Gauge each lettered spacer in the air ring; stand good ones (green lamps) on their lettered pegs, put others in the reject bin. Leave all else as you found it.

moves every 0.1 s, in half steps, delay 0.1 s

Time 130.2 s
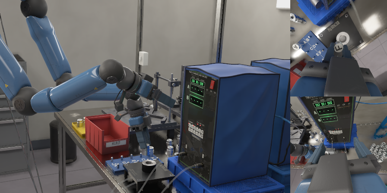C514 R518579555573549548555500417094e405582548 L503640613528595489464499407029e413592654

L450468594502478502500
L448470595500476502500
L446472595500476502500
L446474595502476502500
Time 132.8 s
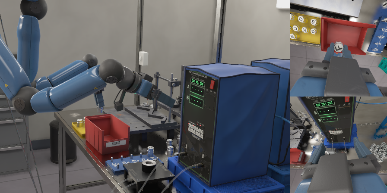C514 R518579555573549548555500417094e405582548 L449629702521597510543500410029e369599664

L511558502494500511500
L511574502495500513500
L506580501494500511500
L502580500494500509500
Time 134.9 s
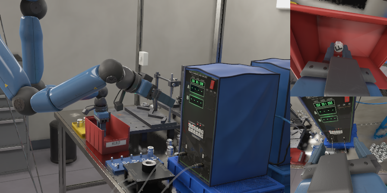C514 R518579555573549548555500417094e405582548 L451667702504600502542500409029e377600668

hold
L500500500
hold
L500498500
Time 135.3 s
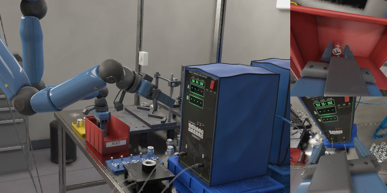C514 R518579555573549548555500417094e405582548 L451667702503600502542500409039e377600668

L498494500
L498480500
L500462500
L502436500501500496500
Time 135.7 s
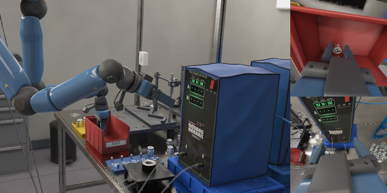C514 R518579555573549548555500417094e405582548 L451662702503600502542500409039e377600668

L502414502502500491500
L502406502504500489500
L501404506505498487500
L492412528506490489500
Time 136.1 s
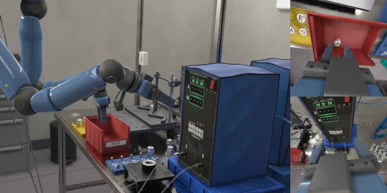C514 R518579555573549548555500417094e405582548 L451642703512599505543500410039e374599666

L482424553505480493500
L476450572505470495500
L471478584505466495500
L465504587505464493500
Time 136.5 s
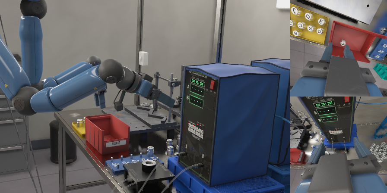C514 R518579555573549548555500417094e405582548 L446631717515598511560500420039e376600667

L465522585507464494500
L464538579507464496500
L465548575507462496500
L467562566507462496500
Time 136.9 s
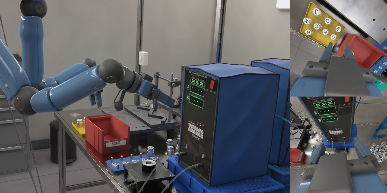C514 R518579555573549548555500417094e405582548 L439638735515597519580500439039e377600667

L471570557507464496500
L475572546505466497500
L477566537505470497500
L483552528506478499500
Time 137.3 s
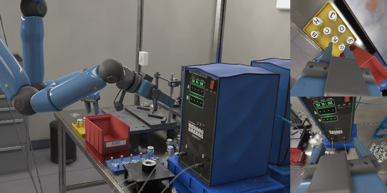C514 R518579555573549548555500417094e405582548 L433653746512596526592500461039e377600667

L490538519504486499500
L494520509502492500500
L497508505
hold
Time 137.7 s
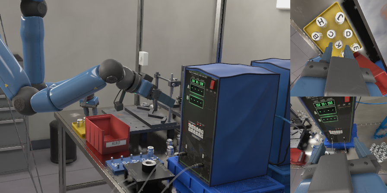C514 R518579555573549548555500417094e405582548 L431659748510595529595500468039e378600668

hold
hold
L500514500
L502526500
L502532500
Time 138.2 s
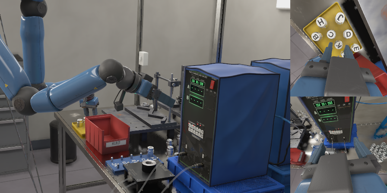C514 R518579555573549548555500417094e405582548 L432661748510595529595500468039e378600668

L500530500
L500522500
L500514500
hold
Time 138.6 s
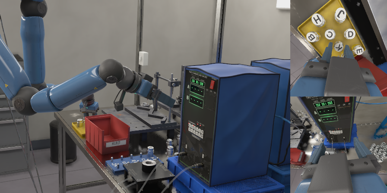C514 R518579555573549548555500417094e405582548 L432667748510595529595500468039e378600668

L500502500
L500500500500498500461
hold
hold
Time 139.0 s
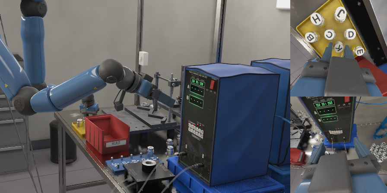C514 R518579555573549548555500417094e405582548 L432667748509595529595500469039e378600668

hold
hold
hold
hold
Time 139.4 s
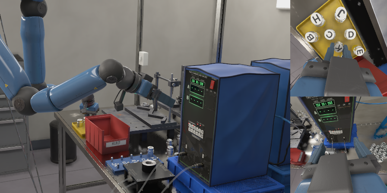C514 R518579555573549548555500417094e405582548 L432667748509595529595500469029e378600668

hold
L500484500
L500466500
L500446500
L502430498502502500500
